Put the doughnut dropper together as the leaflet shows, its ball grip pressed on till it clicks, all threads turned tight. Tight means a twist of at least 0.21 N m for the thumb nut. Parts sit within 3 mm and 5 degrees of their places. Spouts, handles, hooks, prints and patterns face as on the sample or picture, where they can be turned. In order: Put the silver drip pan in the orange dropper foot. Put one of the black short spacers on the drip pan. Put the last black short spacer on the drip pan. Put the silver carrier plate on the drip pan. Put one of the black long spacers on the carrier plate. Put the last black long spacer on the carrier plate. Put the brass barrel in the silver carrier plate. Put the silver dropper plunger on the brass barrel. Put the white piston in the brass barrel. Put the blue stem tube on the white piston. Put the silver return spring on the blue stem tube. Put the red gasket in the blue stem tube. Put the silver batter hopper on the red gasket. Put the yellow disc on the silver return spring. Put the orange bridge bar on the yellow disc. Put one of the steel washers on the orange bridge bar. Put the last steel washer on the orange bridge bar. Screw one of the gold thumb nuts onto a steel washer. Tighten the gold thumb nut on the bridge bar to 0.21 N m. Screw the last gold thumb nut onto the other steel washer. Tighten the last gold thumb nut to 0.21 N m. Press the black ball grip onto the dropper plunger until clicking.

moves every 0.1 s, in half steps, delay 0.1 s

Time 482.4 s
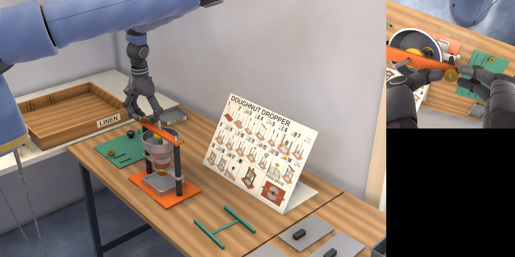C528 R452696636501600499415502553028t500474659i515524660m485525660e506559562

R496498502500442500500e500490498
R498496500500470500500
hold
hold
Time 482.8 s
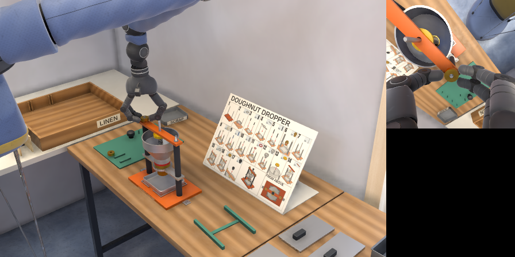C528 R452696637502600499401502513028t500474659i515525660m485525660e505556563

R496498500500500500500
hold
Rt500505500i500495500m500495500
hold
R496498500500502500500i500495500m500495500
Rt500498500i500495500m500495500
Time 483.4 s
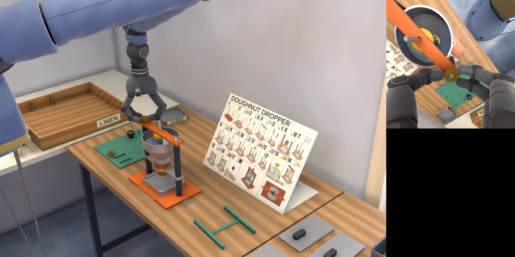C528 R452696637501600499401502513023t500476659i515522660m485521660e505556563

R496498500500508500500t500500499i500499499m500499500
R496498500500530498500t500505497i500496498m500496498
R498498500500556498500t500512494i500493496m500493496e506512494
R498498498500578500500t500514493i500491495m500491495
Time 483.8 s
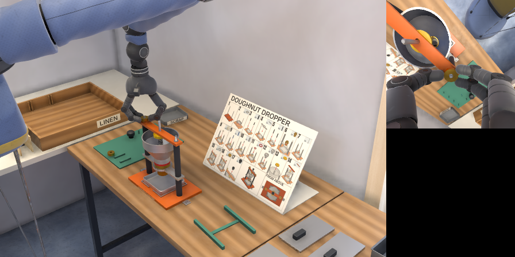C528 R452696637502600499403502523021t500476659i515519660m485519660e505557563

R496496498502592500500t500511494e507518486
R494496500502598498500t500509496i500492497m500493497
R494496500502598498500t500510496i500492497m500492497
R496496502500586498500t500511495i500491497m500491497e506522494
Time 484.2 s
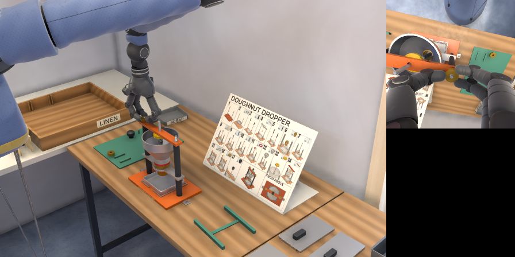C528 R452696636501600499435501576016t500479658i515517659m485518659e506560561

R496496502500570498500t500512494i500491496m500490496
R496498502500542498500
R498498502500518500500i500492496
hold
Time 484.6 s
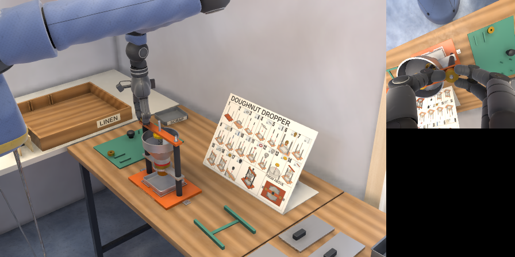C528 R452696636501600499479502598016t500479658i515516659m485518660e507564560

hold
R498498502500520498500
R498498502502540498500e500504498
R498498502502550498500
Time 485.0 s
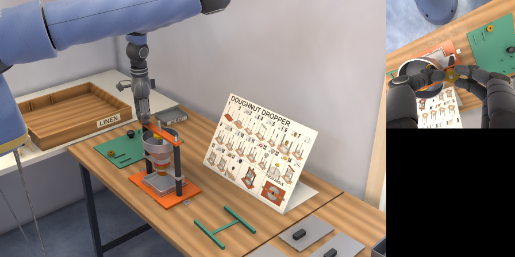C528 R452696636501600499485502599016t500479658i515516659m485518660e507564560

R498496502500546500500
R498498502500530500500
Ri500494497m500487494
R502498502
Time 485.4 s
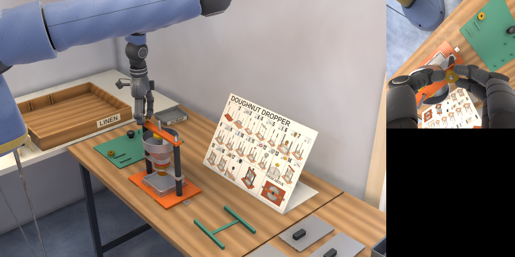C528 R451696636501600499514501599016t500479658i515514659m485520660e508566560

hold
R502498502500506500500
R502498502500522500500
R502498502500538500500
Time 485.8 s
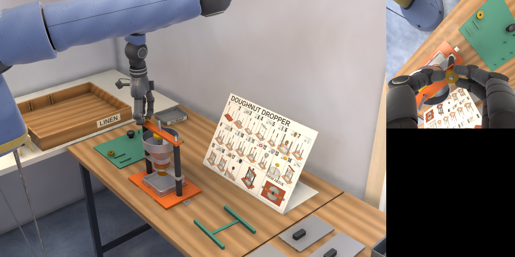C528 R451696636502600499516500599016t500479658i515514659m485520660e508566560

R504496500500546500500e503508490
R504496500500546500500i500499498m500486493
R504496498500530500500
R506496498
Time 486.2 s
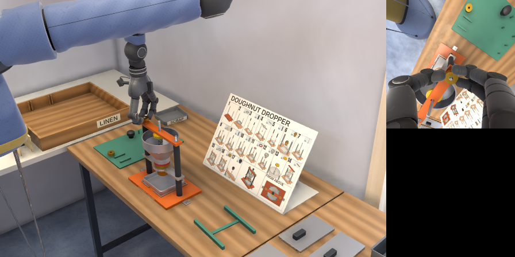C528 R451696637502600499544500590015t500479658i515511658m485521660e508567560

hold
hold
Rt500509495i500497499m500489495
Rt500503499i500499500m500496499
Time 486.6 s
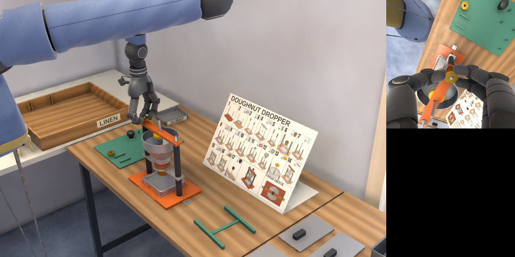C528 R451696637501600499548500588016t500479658i515514658m485520660e508568559

Rt500499500i500501500m500501500
Rt500498500i500502500m500502500
Rt500497500i500503500m500504500
Rt500496500i500504500m500505500
Rt500491500i500514500m500508500
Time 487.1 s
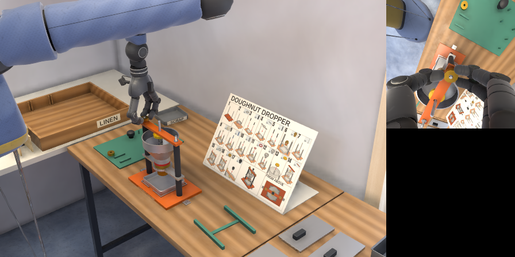C528 R451696636501600499549500587021t500476659i515517659m485522660e508568559

Rt500493500i500515501m500506500
Rt500496500
Ri500504501
R496498500i500499501
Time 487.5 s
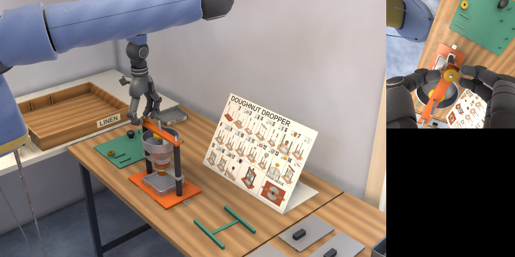C528 R452696636501600499548500587039t500468659i515530660m485529660e508568559

Ri500498500
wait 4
R496496500
R496486500
R496476500
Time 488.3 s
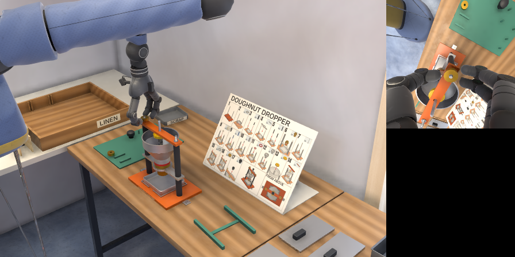C528 R452696636501600499548500588039t500468659i515530660m485530660e508568559

R492468504
R486468509
R473488519500496500500e491490524
R457514530500492500500
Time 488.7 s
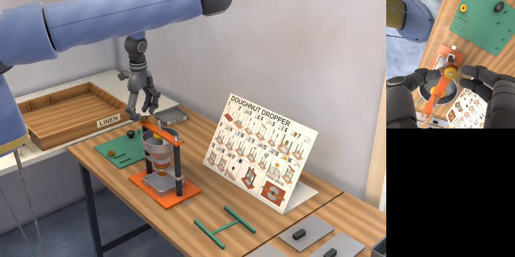C528 R451691637501600499548500587039t500468659i515530660m485530660e508564559

R446542541500492500500
R440562547500490500500
R438576549500490500500
R436580549502490500500e470558578
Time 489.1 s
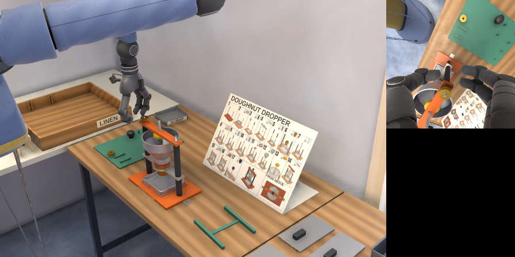C528 R441699645501600499543501590039t500468659i515530660m485530660e503570573

R436580547502490500500
R438580547502490500500
R438582547502490500500
R440580549502488500500e459566562
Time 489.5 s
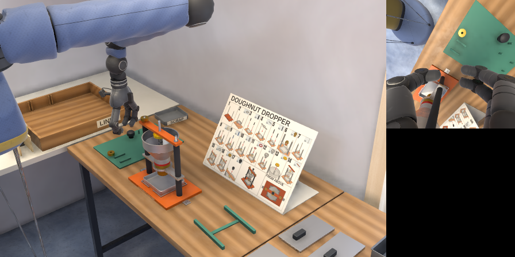C528 R428717656501600499536501593039t500468659i515530660m485530660e495583591

R440580549502488502500e455564560
R440578547502490502500e453564556
R446568541504492500500e458554546
R456558534504492500500
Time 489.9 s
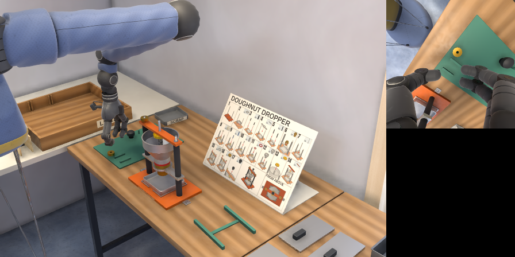C528 R416734667500600499528501596039t500468659i515530660m485530660e485597605

R469538524
R481520513502498500500
R490508507
R496502502
